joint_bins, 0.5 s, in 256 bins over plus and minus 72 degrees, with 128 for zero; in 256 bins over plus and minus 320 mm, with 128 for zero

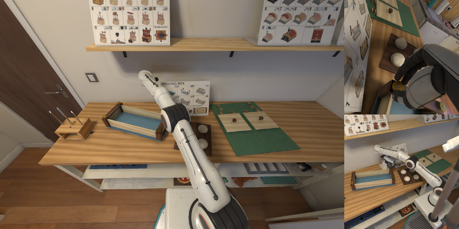R joints -27 58 40 -81 143 81, 684 198 1011, 0 -1 -100, -40 -92 0, 23, tips 20 43 177, 34 88 178, 9 87 178, -15 61 80, -32 60 72. Torso joints 544. Base. Head 0 44. Camera 25 158 1615, 72 0 -70, 0 -100 0

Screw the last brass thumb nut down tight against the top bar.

124 103 169 149 70 135 53 128 127 128 128 129 128 128 129 128 128 127 129 128 127 129 128 128 128 128 128 128
